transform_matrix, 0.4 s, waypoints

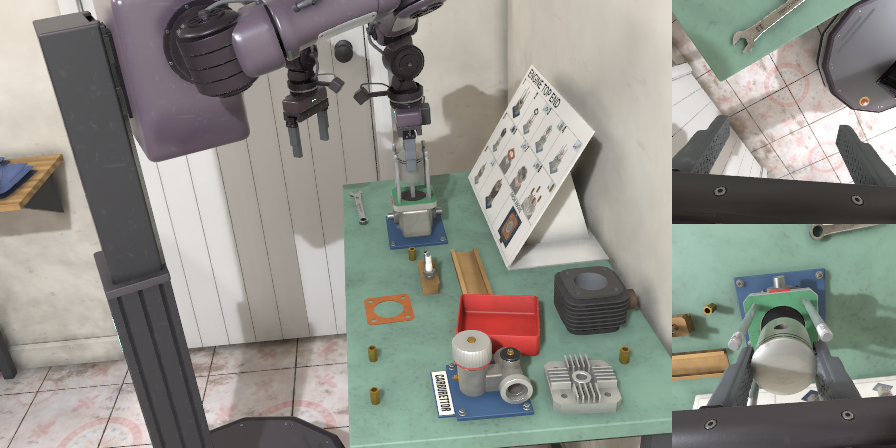R 471 -12 166, 1 1 -100, 42 91 1, 51. L 357 248 150, 0 0 -100, -85 -53 0, 95. Base. Camera -161 -1216 755, 31 83 -47, 91 -41 -11
right matrix: -0.910 0.416 0.006 0.471 0.416 0.909 0.011 -0.012 -0.001 0.013 -1.000 0.166; gripper: 0.051
left matrix: 0.531 -0.847 -0.002 0.357 -0.847 -0.531 0.002 0.248 -0.003 0.001 -1.000 0.150; gripper: 0.095
base: 0.000 0.000 0.000

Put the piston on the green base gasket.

right matrix: -0.909 0.415 0.025 0.471 0.416 0.908 0.057 -0.013 0.001 0.062 -0.998 0.149; gripper: 0.041
left matrix: 0.531 -0.847 -0.002 0.356 -0.847 -0.531 0.003 0.248 -0.003 0.000 -1.000 0.151
